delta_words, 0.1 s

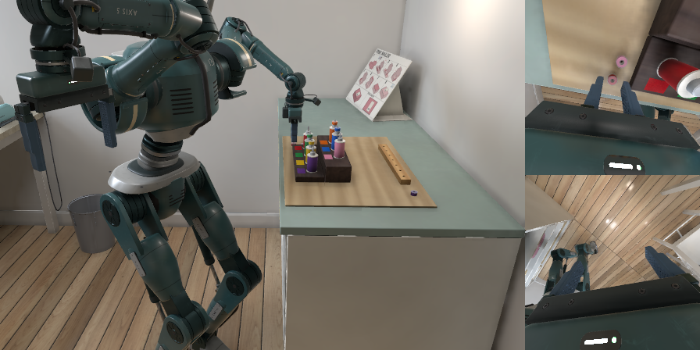R -284 229 620, 0 100 0, -59 0 -81, 110. L 117 527 1556, 0 100 -1, -2 -1 -100, 32. Base. Camera 568, 0 40 92, 100 0 0

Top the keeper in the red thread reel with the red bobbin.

R right 0 L left 1 down 10 away 1 B500500500
